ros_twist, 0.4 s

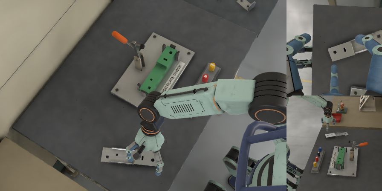R 372 259 115, -15 36 -92, 91 -31 -27, 104, tips 0 -63 147, 50 29 147, -50 29 147. Base. Camera 157 486 1314, 28 -31 -91, -80 -59 -4

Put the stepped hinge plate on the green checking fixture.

twist: {linear: {x: 0.204, y: 0.078, z: -0.071}, angular: {x: -0.73, y: -0.30, z: -0.32}}
gripper: {position: 0.085}
thumb: {thumb_x: 0.000, thumb_y: 0.026, thumb_z: 0.000}
index: {index_x: -0.008, index_y: -0.003, index_z: 0.000}
middle: {middle_x: 0.008, middle_y: -0.003, middle_z: 0.000}
cmd_vel: {linear: {x: 0.000, y: 0.000}, angular: {z: 0.000}}
